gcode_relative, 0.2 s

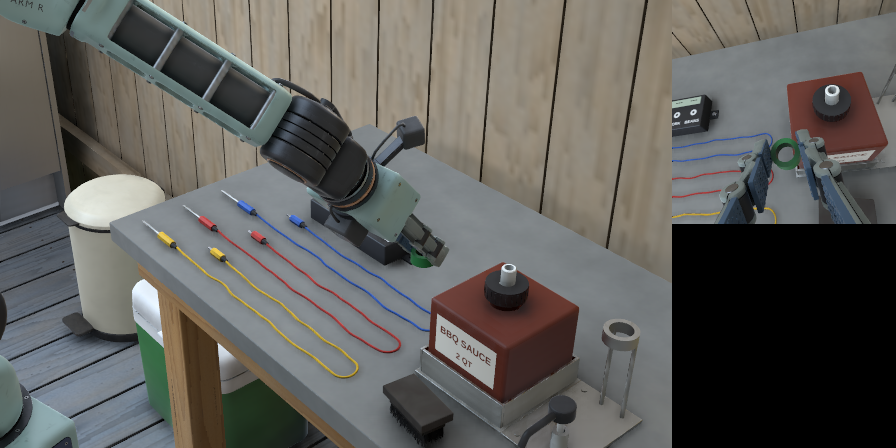R 459 -322 210, 67 -9 -74, -14 -99 -1, 29. Base. Camera -431 -840 879, 69 50 -53, 58 -81 0

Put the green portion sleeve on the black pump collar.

G91 G1 X15.4 Y-40.5 Z-1.1 A-0.1 B0.2 C-3.7 S23.0
